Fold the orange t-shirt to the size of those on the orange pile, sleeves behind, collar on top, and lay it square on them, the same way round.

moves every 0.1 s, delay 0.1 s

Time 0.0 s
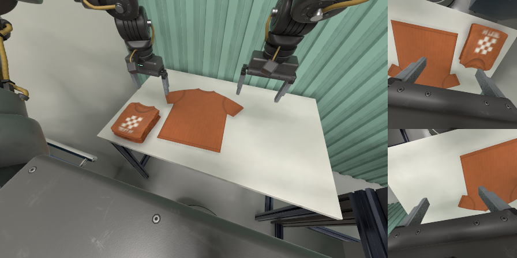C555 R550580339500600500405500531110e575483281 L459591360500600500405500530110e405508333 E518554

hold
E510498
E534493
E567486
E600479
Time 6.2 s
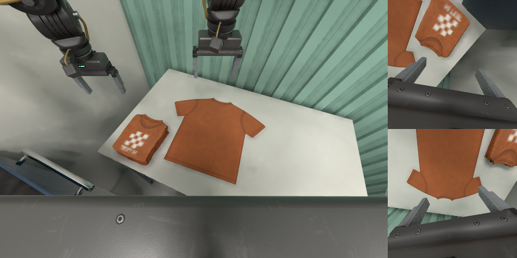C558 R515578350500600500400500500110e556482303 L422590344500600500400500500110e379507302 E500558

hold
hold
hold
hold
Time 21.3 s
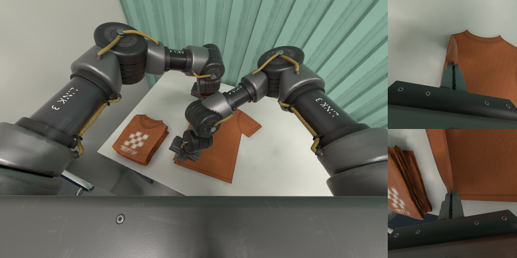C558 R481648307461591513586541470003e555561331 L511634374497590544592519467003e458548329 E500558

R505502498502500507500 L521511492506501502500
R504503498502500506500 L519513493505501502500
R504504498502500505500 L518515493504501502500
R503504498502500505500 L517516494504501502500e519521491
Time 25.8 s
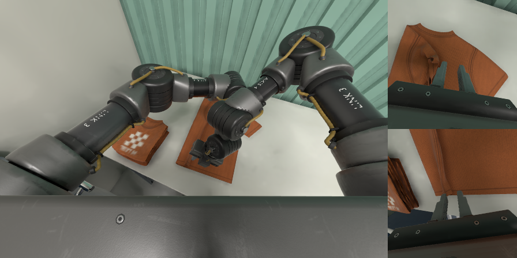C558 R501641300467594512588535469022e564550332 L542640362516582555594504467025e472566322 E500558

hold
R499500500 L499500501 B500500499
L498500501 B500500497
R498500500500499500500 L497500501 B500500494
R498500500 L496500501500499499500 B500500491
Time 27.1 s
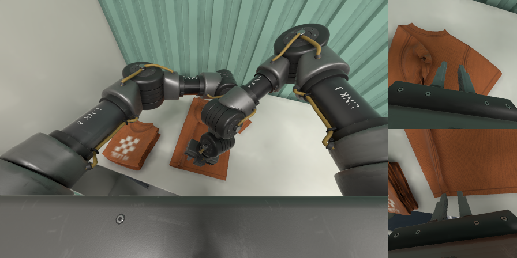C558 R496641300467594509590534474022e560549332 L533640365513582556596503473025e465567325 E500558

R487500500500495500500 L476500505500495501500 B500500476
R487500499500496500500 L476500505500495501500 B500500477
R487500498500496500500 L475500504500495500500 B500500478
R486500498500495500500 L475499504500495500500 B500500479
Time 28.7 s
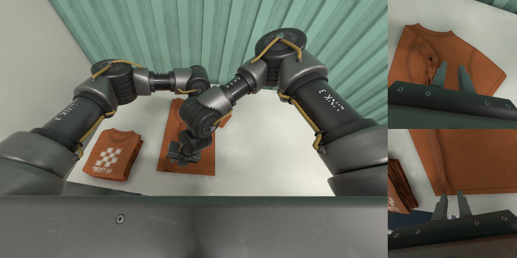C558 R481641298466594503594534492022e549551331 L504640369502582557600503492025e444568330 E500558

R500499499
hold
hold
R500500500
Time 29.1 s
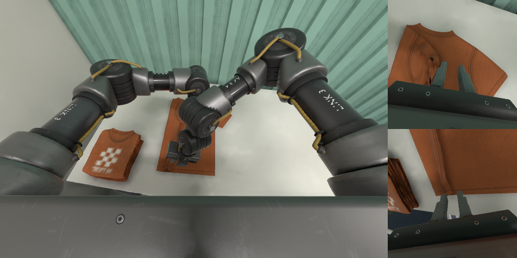C558 R480641298466594503594534492022e549551331 L504640369502582557600503492025e444568330 E500558

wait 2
R497500499500500500508 L496500501500500500517
R494500499500500499500 L492499502e494492502
R491501498500500498500 L487499503499500501500e492487503
R489502498500500497500 L483499504498500501500e491482503
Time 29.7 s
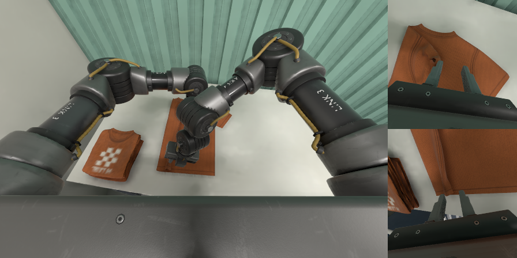C558 R479641297467594503594533492030e547551330 L502640369502582557600504492042e443567330 E500558

R487504497500500497500 L481500505497499501500e490481503
R487505497500500497500 L482500506496499501500e490481503
R489506497500500497500 L484502505495500502500e492486502
R491508497500500497500 L486504505495500502500e492490502
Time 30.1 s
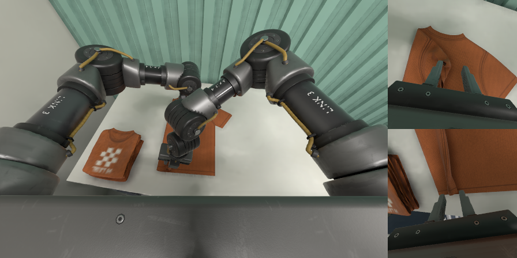C558 R474643296471596502595529492030e538551328 L494640372500585553600505492042e438559332 E500558

R492510497500500497500 L489507505495500502500
R494511498 L492509505495500502500
R496512498500500499500 L496512504495500501500
R498513498 L498513503496499501500
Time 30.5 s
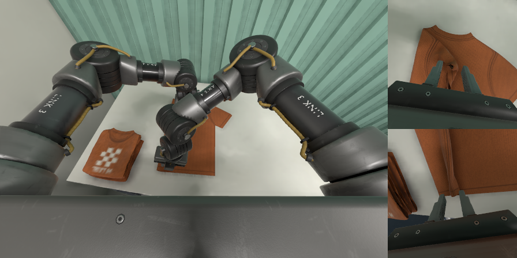C558 R471648295474597502596526492030e534554327 L491644374498588547599507492042e437559332 E500558

R499512499 L500512502497499501500
R499510500 L501511501498500502500
R500508500 L501509501498500501500
R500505500 L500507501
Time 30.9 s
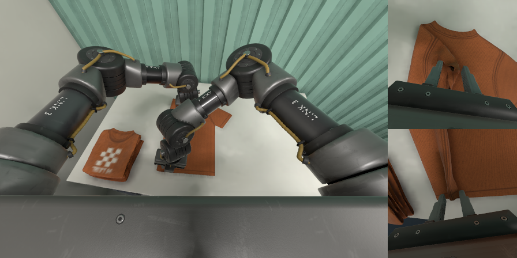C558 R471651295474597502596526492030e533557326 L491648374496590544599509492042e439561331 E500558

R500503500 L499503501499500500500
hold
hold
hold
R500500499500500500497 L500500500500500500497
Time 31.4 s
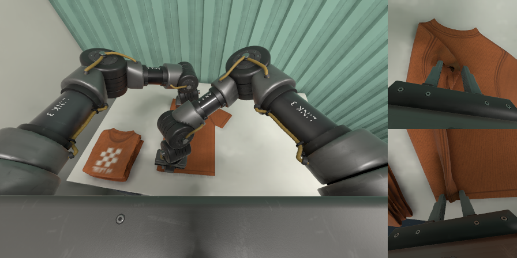C558 R471653295474597502596526492030e533559326 L491649375496590542599509492042e440562331 E500558

L500500500
L500500499500500500497
R500499500500500500497
L500500500500500500497
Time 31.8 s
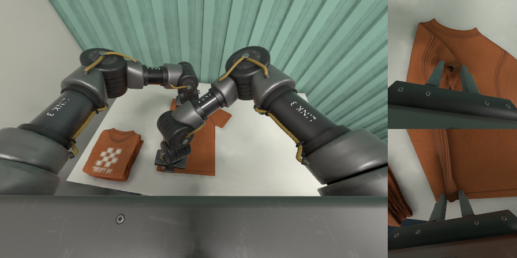C558 R471653295474597502596526492024e533559326 L491650374496590542599509492036e440562331 E500558

R500500500500500500497
R500500500 L500500500500500500497
R500500500500500500497
L500499500500500500497
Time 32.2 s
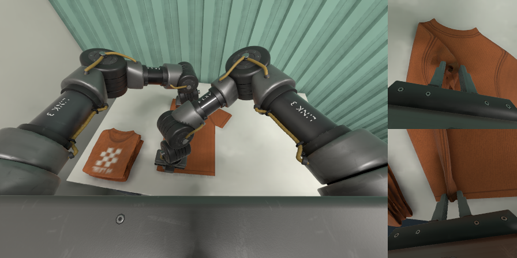C558 R471653295474597502596526492018e533559326 L491650375496590542599509492030e440562331 E500558

R500500500500500500497
L500500500500500500497
R500500500500500500497
L500500500500500500497
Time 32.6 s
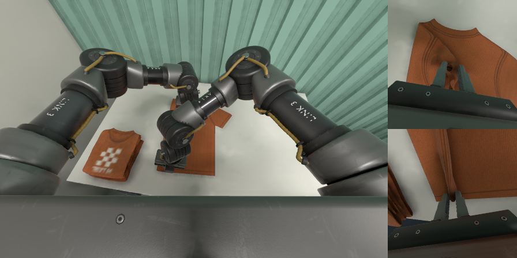C558 R471653295474597502596526492012e533559326 L491650375496590542599508492024e440562331 E500558

R500500500500500500497
L500499500500500500497
R500500500500500500497
L500500500500500500497
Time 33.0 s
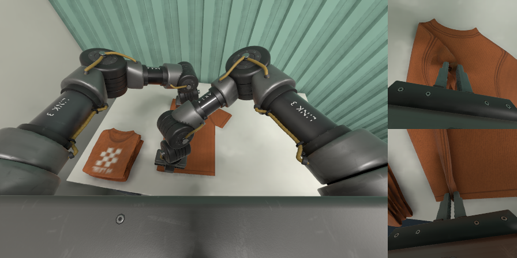C558 R471653295474597502596526492002e533559326 L491649375496590542599508492018e440562331 E500558

R500500500500500500497
L500500499500500500497
hold
R500500499500500500507 L500500500500500500497
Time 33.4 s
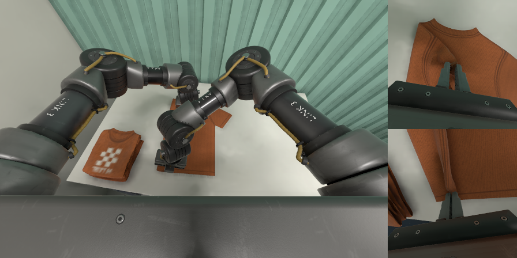C558 R471653295474597502596526492002e533559326 L491649374496591542599508492012e440562331 E500558

hold
L500500500500500500497
hold
hold
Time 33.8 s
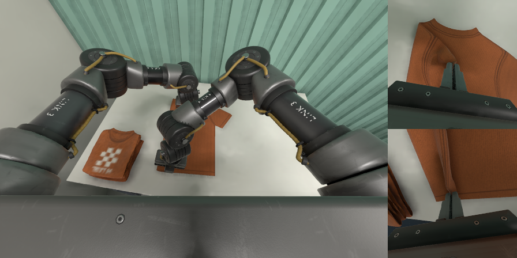C558 R471653295474597502596526492002e533559326 L491650375496591542599508492003e440562331 E500558

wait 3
R501499500500500502500 L502500500501500502500
R501499500500500503500 L503500500502500504500
R502499500500500505500 L506500499503500506500
R503499500500500507500 L507500499503500507500
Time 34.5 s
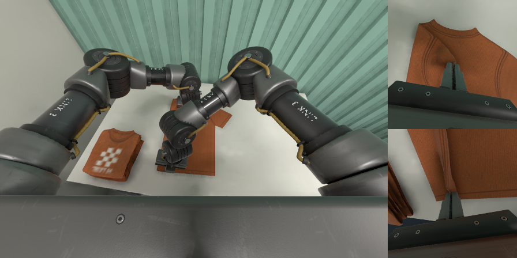C558 R471652295471596502595529492002e536560327 L492650375492589544599513492003e444562331 E500558

R504499500501500509500 L508499499503500509500
R504499500501500511500 L508499499504500511500
R504500500501500511500 L509500498504501512500
R504500500501500511500 L508501498504501512500
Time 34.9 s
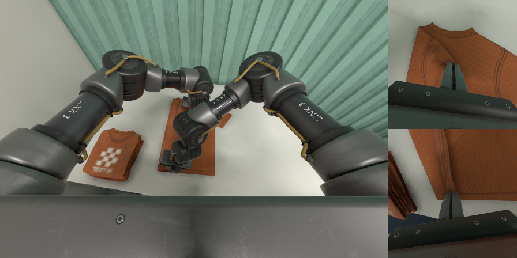C558 R472652295460592503591540493002e543563329 L494649374482586548597525493003e453562329 E500558

R503501500501500511500 L508502499504501512500
R502501499501500511500 L507503499504501512497
R502502499500500510500e531520498 L507504498503501512500
R502502499500500509500 L507504499503501510500
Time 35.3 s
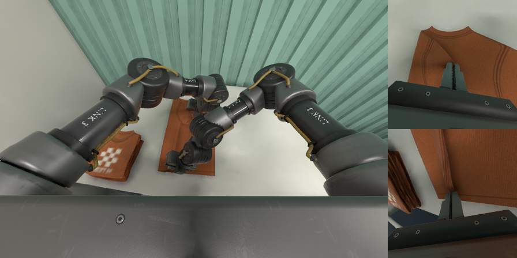C558 R473652295446584504584554493002e559573329 L498651374467578553590542493002e471566323 E500558

R502501500501500507500 L505503499502501508500
R501501500501500505500 L503502499502500506500
hold
L500500500501500501507
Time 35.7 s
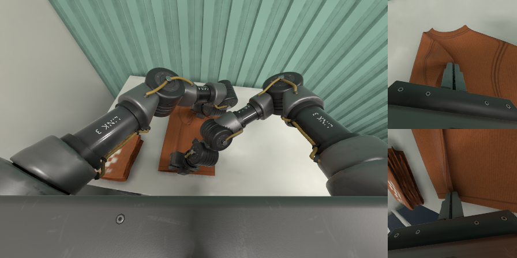C558 R474653295440580505580560494002e566578328 L499651373461574555586550493002e478569319 E500558

hold
hold
hold
hold
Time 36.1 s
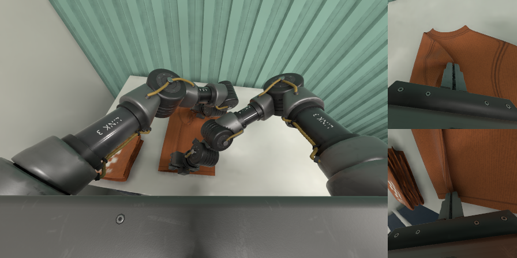C558 R474653295440580505580560494002e566578328 L499651374461574555586550493003e478569319 E500558

R500499500500500500516 L500500499499500500517
hold
R500498500499500499500 L500499500499500499500
L501499500
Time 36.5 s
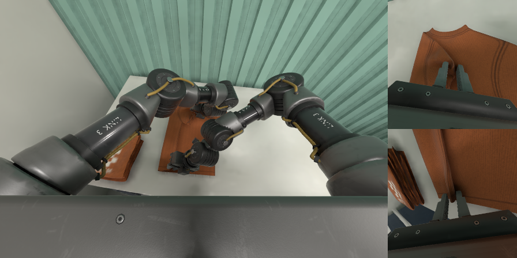C558 R474653295440580505580560494018e566577328 L499651373461574555586550493020e478569319 E500558

R501498500500500498500 L502498500500500498500
R502498499500500498500 L502499499500500498500
R503498499500500498500 L503499500500500497500
R504499500500500497500 L504500500500500496500
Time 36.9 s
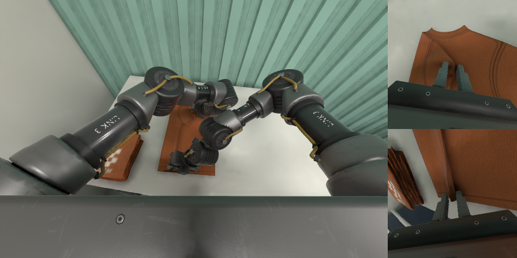C558 R475652295442582504581558493018e564575328 L500651373464576554588547493020e477568320 E500558

R506500500500500497500 L507500500501500494500
R507500499500500496500 L509500499501501492500
R508500499499500496500 L510500499500501492500
R509499499500500495500 L510500499500500492500
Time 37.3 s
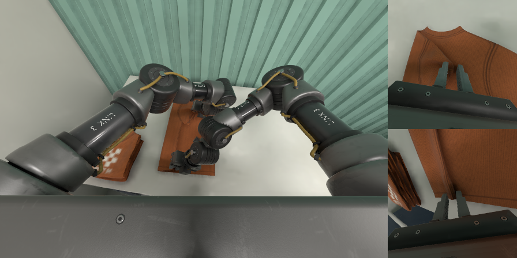C558 R477652295446584504584554493018e563572329 L503651373470578555591540492020e474567321 E500558

R510498500500500495500 L511499498499500492500
R511497500499500494500 L512497498499500491500
R512495503499500493500 L509495497499500491500
R513492504499500492500 L505492496499500491500
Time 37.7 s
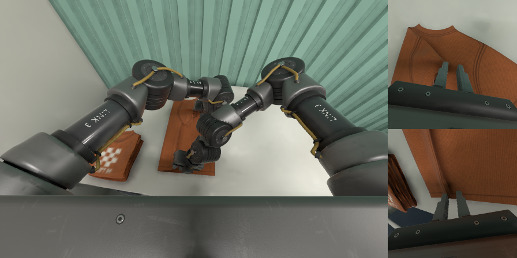C558 R482650295453588503588547492018e560566330 L507650372480582554596528492020e469565324 E500558

R514486506499500490500 L503486495498500490500
R515480509499500489500 L502480494496499490500
R514477511500500489500 L501478492496499491500e479479509
R513477510500500490500 L500479492496500493500e484474507
